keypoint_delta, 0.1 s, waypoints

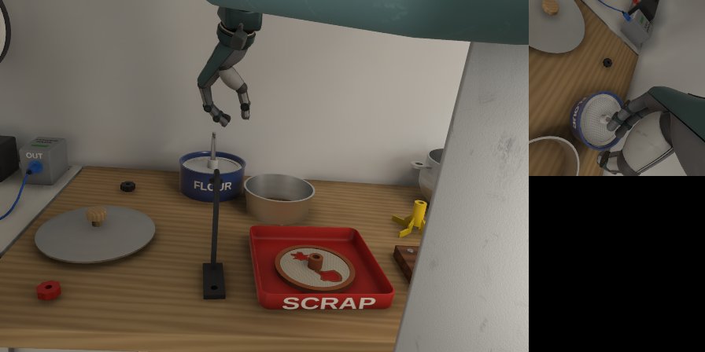R -39 203 808, 44 89 14, -85 36 38, 29, tips 15 25 124, 24 69 125, 7 70 125. Camera 384, 3 37 93, 100 -9 0

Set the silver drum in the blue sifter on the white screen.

R513518453521470557514493516t500499500i500501500m500499500
